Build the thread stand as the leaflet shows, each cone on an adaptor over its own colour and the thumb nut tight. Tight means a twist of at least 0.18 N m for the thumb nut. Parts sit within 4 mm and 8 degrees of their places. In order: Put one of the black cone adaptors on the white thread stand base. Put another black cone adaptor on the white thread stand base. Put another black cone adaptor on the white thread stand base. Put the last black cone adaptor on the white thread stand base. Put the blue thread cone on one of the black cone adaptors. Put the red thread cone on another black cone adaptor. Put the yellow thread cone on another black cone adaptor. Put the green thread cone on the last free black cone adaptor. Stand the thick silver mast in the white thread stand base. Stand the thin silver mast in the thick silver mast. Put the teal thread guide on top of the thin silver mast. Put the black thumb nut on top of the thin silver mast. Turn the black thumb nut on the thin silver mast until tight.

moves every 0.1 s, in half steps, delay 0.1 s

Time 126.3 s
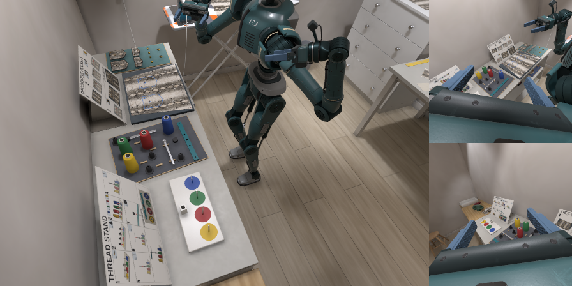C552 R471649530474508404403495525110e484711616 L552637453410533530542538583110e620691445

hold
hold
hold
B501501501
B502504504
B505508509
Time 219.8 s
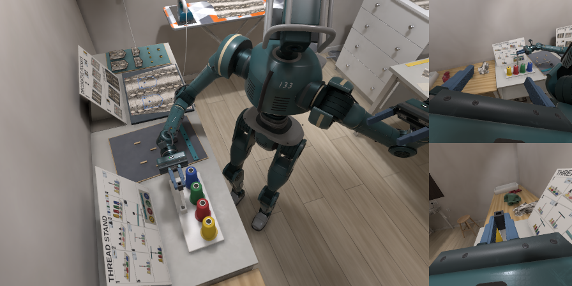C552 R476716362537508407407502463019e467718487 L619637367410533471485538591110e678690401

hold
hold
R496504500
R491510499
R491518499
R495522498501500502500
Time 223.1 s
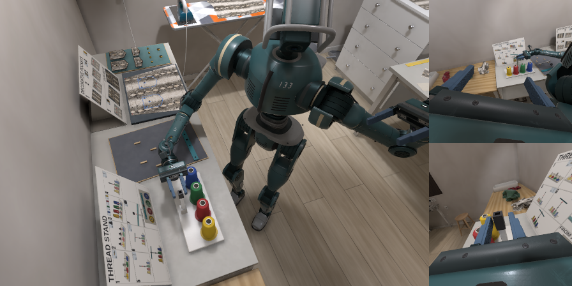C552 R474731362537508407407500463035e475724484 L619637367410533471485538591110e678690401

R491498521
R483498539503502497500
R478498552505504491500
R474500553512508482500
R474506549520514475500
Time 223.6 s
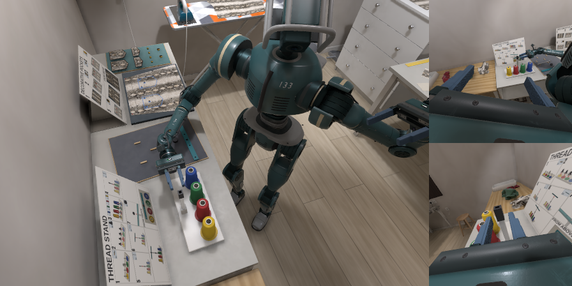C552 R470730372535510407406506466035e474723492 L619637367410533471485538591110e678691401

R474510543527518470500
R477512539531520469500
R479512539532522466500
R479514539532524466500
R478514537531526469500e457432532
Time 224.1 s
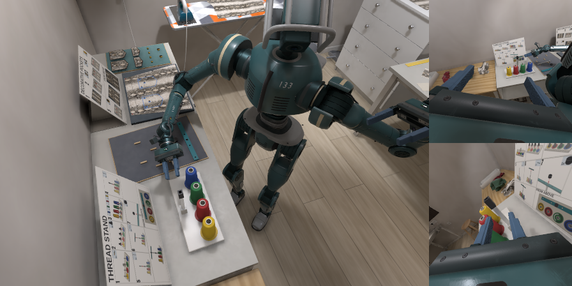C552 R464733383522527406409540490035e464712507 L619637367410533471485538591110e678691401

R480512536529526469504e474450527
R482514537528528467500e493474526
R482516537528532467500e506492526
R482514537529534469500
R481514538527534470500
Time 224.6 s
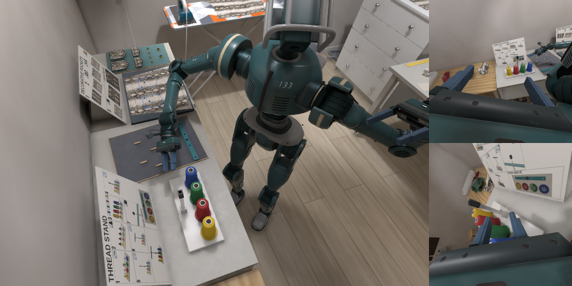C552 R459737394509547412427563526039e459700516 L619637367410533471485538591110e678691401

R482514537525536471500
R485514538525536471503
R487514537523536471500
R488516535524538473495
R490516534524540473500
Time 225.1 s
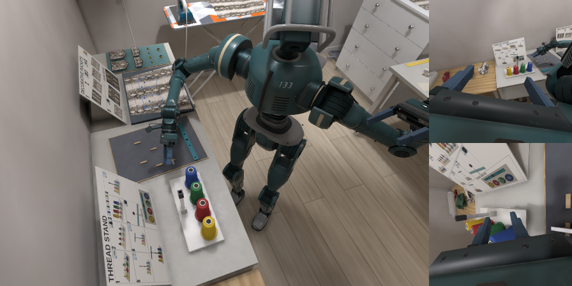C552 R454741405495568427465568565039e463702520 L619637367410533471485538591110e678690401

R491514536522540474500
R491514536521540477500
R492514535522540479500
R492516535522542479500
R494516535522542479500
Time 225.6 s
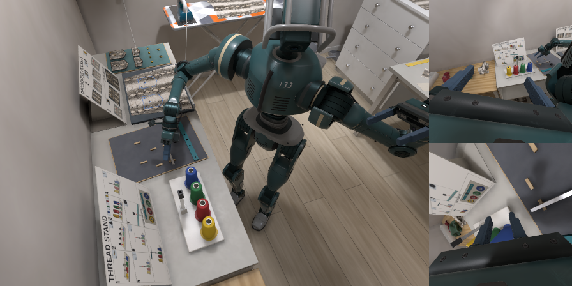C552 R452745415487583446509555583036e465706519 L619637367410533471485538591110e678690401

R496514534520542481500
R496514534520544481500
R496514534521544483500
R498516533521544483500
R497518531522544485500
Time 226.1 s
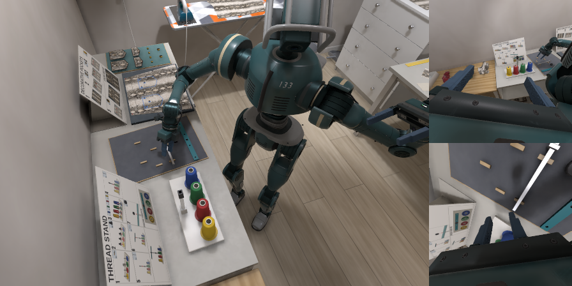C552 R451749424485593467548536580036e466709516 L619637367410533471485538591110e678690401

R499518530523544487500
R501516530523544487500
R500518528523544487500e500510474
R501520525523540489500e492502475
R503522523522536489500e487498477
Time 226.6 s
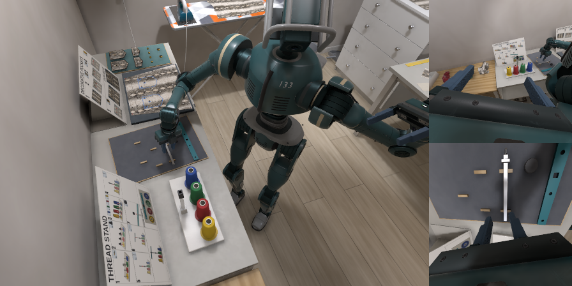C552 R451754432490599494581512558036e467713509 L619637367410533471485538591110e678690401

R502518516518526491500e487496484
R500514511512516493500e491494488
R500508504e496496495
hold
R500500500500500500500
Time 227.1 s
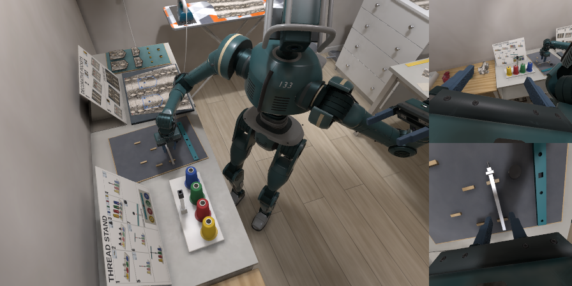C552 R452757436496600507590500543036e464712505 L619637367410533471485538591110e678690401

hold
R500502500
R497514499
R496530500
R496548501
R496560501
R498550501
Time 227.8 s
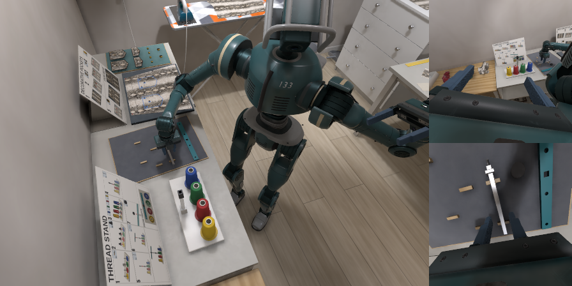C552 R451764436496600508590500543036e465714505 L619637367410533471485538591110e678690401

R498528501
R500512500
hold
hold
R500500500500500500464
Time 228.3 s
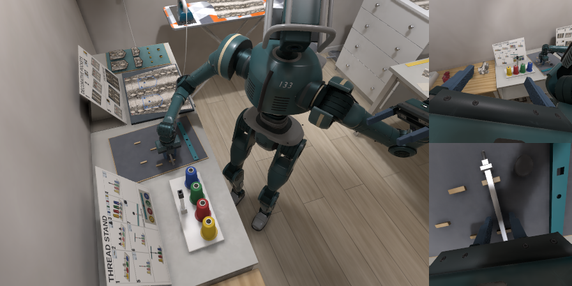C552 R451771436496600507590500543036e467715505 L619637367410533471485538591110e678690401

hold
hold
hold
hold
hold
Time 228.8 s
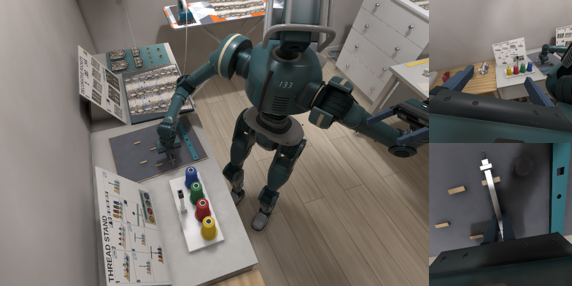C552 R451771436496600507590500543010e467715505 L619637367410533471485538591110e678690401

hold
hold
R500488500
R500474500498498501500
R500452494496490500500
R501434487491482499500
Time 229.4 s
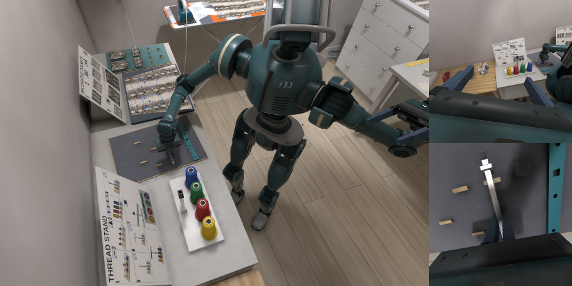C552 R451767436496600506589501545009e466715505 L619637367410533471485538591110e678690401

R503428480486470501500
R505434474480460504500
R505444470476456505500
R505452470477454507500
R507456469478454509500
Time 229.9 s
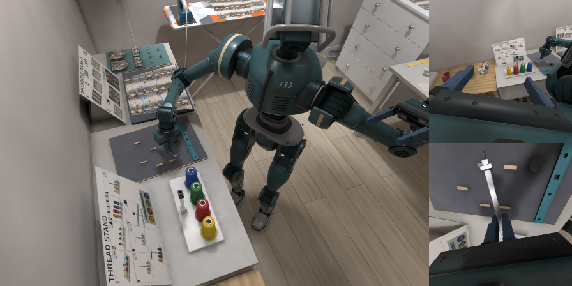C552 R452750429494599487569514571009e462708509 L619637367410533471485538591110e678690401

R508460467476456510500
R508462465476456510500
R508464467477456511500
R510466466475456514500
R510468466476458516500
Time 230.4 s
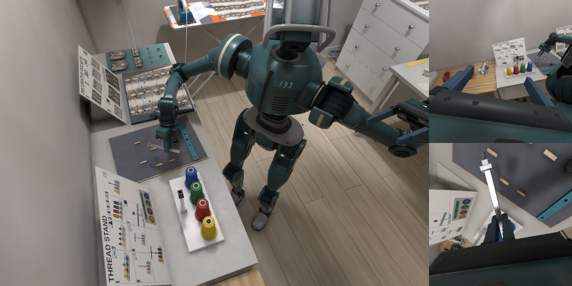C552 R454739419495592462531537587009e459703513 L619637367410533471485538591110e678690401

R512466465476458516500
R513468467474458517500
R513470467473460519500
R515470466474462521500
R516470466474462521500
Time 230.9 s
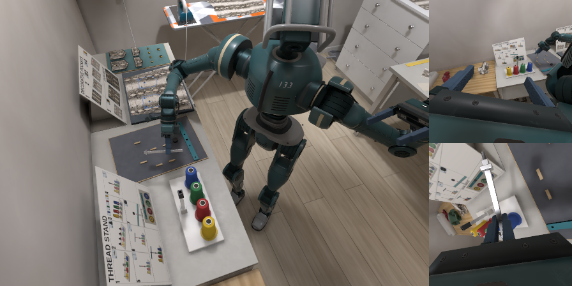C552 R457729409500578438484561577009e459700516 L619637367410533471485538591110e678690401

R516472466472462522500
R516472466473464524500
R517472467471464524500
R519472467469466525500
R520474468470468527500
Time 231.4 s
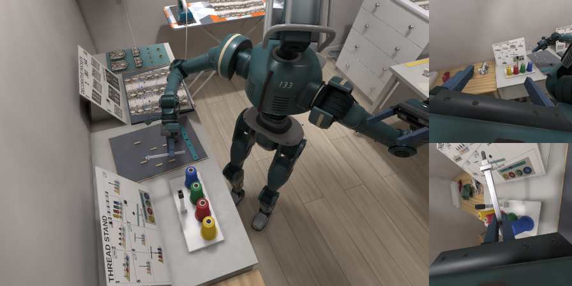C552 R462721399509560420447570547009e460701517 L619637367410533471485538591110e678690401

R520476468470470527500
R520476468468470528500
R520474468467472530500
R522474470467474530500
R523476471466476529500
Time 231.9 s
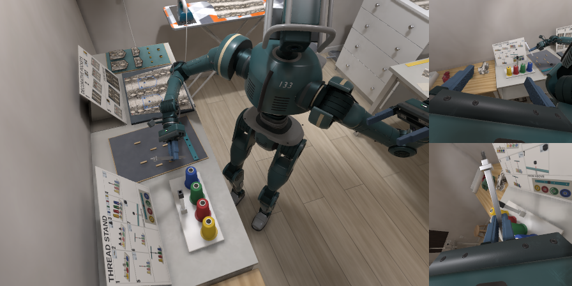C552 R468714391519537409420560508009e460703515 L619637367410533471485538591110e678690401

R524478473464476529500
R524478473463478532500
R524478473461482533500
R523480476461484531500
R522482479461484531500
